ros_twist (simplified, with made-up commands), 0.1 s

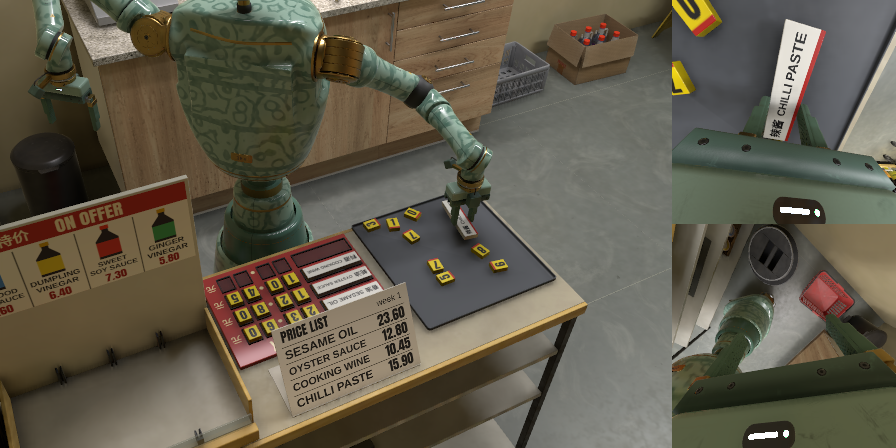R 273 -388 1100, 0 0 -100, 0 -100 0, 110. L 92 602 840, -1 0 -100, -51 86 1, 39. Base. Camera 1574 554 2140, -72 -15 -68, -22 97 3

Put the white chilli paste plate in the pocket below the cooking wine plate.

right_twist: {linear: {x: 0.000, y: 0.000, z: 0.000}, angular: {x: 0.00, y: 0.00, z: 0.00}}
right_gripper: {position: 0.110}
left_twist: {linear: {x: 0.089, y: -0.089, z: 0.068}, angular: {x: 0.02, y: -0.02, z: 0.66}}
left_gripper: {position: 0.029}
cmd_vel: {linear: {x: 0.000, y: 0.000}, angular: {z: 0.00}}
